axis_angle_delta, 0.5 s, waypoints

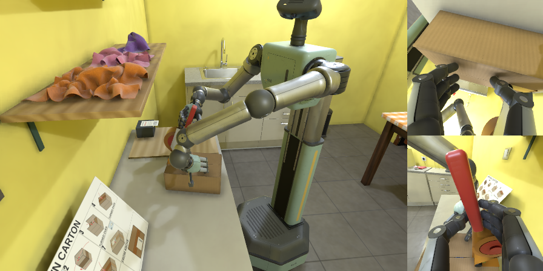R 588 -14 312, 53 83 -17, 84 -50 21, 16, tips 0 -17 145, 23 14 146, 0 17 146, -23 20 147. L 585 68 128, -46 -54 -71, 86 -48 -19, 58, tips 0 37 145, 23 -39 147, 0 -38 146, -23 -38 147. Base. Camera 870 862 786, -33 -80 -50, -92 38 -1

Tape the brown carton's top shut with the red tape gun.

right position: -4.9 2.8 -0.3; rotation: 0.52 -0.32 -0.79 0.7; gripper: 0.1; thumb: 0.0 2.8 -1.4; index: 0.0 -1.1 -0.5; middle: 0.0 -1.7 -0.7; ring: 0.0 -2.3 -0.9
left position: 0.2 0.2 -0.9; rotation: -0.43 0.89 -0.17 1.2; gripper: 6.3; thumb: 0.0 0.5 0.0; index: 0.0 0.1 0.0; middle: 0.0 0.0 0.1; ring: 0.0 0.0 0.0
base: 0.0 0.0 0.0
